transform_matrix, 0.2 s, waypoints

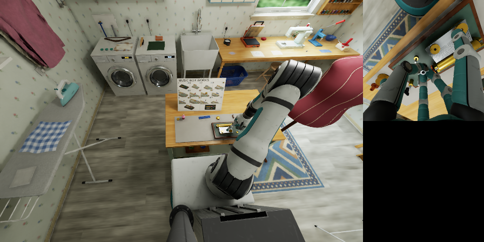R 440 -303 107, 0 1 -100, 100 -8 0, 6, tips 0 -13 147, 89 -29 145, 7 9 146, -6 8 147, -95 -31 143. Base. Camera 3 193 941, 53 -5 -84, -9 -100 1
matrix: 0.077 0.997 0.001 0.440 0.997 -0.077 0.008 -0.303 0.008 0.000 -1.000 0.107; gripper: 0.006; thumb: 0.000 -0.013 0.147; index: 0.089 -0.029 0.145; middle: 0.007 0.009 0.146; ring: -0.006 0.008 0.147; little: -0.095 -0.031 0.143
base: 0.000 0.000 0.000

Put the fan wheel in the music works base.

matrix: -0.080 0.997 0.001 0.444 0.997 0.080 -0.001 -0.341 -0.001 0.001 -1.000 0.103; gripper: 0.000; thumb: 0.000 -0.004 0.142; index: 0.090 -0.029 0.145; middle: 0.003 0.003 0.143; ring: -0.001 0.001 0.143; little: -0.099 -0.033 0.140
